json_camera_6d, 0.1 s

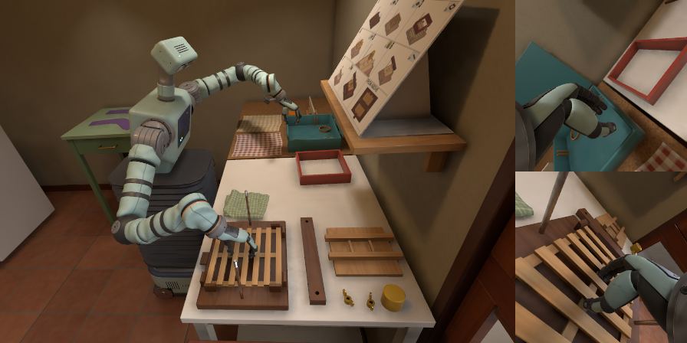R -49 238 793, 8 83 55, 99 -3 -10, 42, tips 13 12 105, 18 66 105, 3 66 105. L 156 -231 1263, 8 83 55, -98 -5 21, 26, tips 13 -20 105, 17 -58 105, 4 -59 106. Base. Camera 1455, -8 -83 -55
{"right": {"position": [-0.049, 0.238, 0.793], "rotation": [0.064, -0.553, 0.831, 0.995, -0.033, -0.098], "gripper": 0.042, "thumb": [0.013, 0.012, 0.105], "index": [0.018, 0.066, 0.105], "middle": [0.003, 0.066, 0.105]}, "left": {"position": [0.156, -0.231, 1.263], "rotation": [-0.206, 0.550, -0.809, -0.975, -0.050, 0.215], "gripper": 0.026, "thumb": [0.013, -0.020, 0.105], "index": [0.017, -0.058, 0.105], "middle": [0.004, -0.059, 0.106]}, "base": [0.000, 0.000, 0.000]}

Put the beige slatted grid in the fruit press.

{"right": {"position": [-0.049, 0.238, 0.794], "rotation": [0.064, -0.553, 0.831, 0.995, -0.032, -0.098], "gripper": 0.027, "thumb": [0.014, 0.024, 0.103], "index": [0.017, 0.059, 0.104], "middle": [0.003, 0.061, 0.104]}, "left": {"position": [0.156, -0.220, 1.256], "rotation": [-0.241, 0.542, -0.805, -0.963, -0.033, 0.266], "gripper": 0.029, "thumb": [0.013, -0.018, 0.105], "index": [0.018, -0.060, 0.105], "middle": [0.004, -0.061, 0.106]}, "base": [0.000, 0.000, 0.000]}
